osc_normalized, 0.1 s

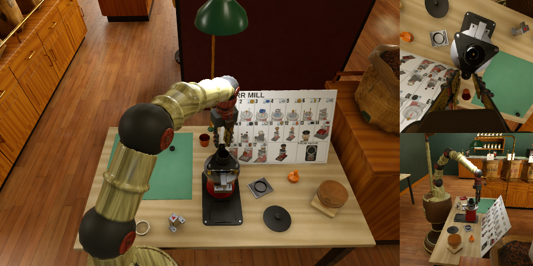R 348 -520 248, 1 0 -100, 11 99 0, 33. Base. Camera -230 -119 1084, 59 -31 -75, -47 -88 -1

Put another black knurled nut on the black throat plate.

[0.024, 0.013, 0.024, 0.000, 0.000, 0.064, 0.29, 0.000, 0.000, 0.000]
